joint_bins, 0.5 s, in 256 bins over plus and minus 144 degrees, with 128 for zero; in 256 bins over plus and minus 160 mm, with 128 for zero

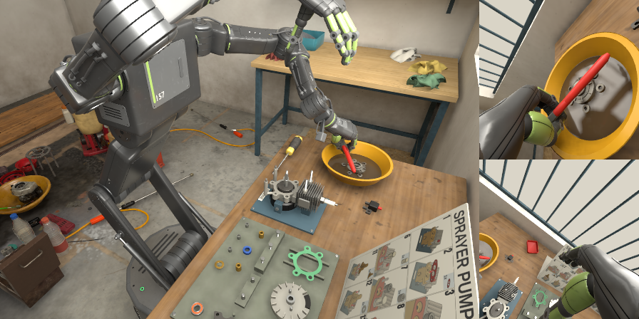R joints 121 13 -80 81 -97 97 -113, 497 6 1284, 0 0 -100, 100 0 0, 96, tips 15 -12 123, 21 106 124, 4 106 125, -13 107 122, -28 104 102. L joints 78 48 -104 98 32 -78 83, 537 323 867, -3 31 -95, -93 -36 -8, 0, tips 17 -51 117, 23 -56 123, 6 -50 119, -10 -40 62, -21 -39 56. Torso joints 449. Base. Camera 662 -599 1476, -40 69 -60, 87 49 -2

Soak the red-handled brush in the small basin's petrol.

128 128 128 128 128 128 128 255 128 128 128 128 128 128 128 128 128 128 128 128 128 128 128 128 129 128 128 128 128 128 0 128 124 126 128 131 127 128 132 128 128 128 125 128 128 126 128 128 128 128
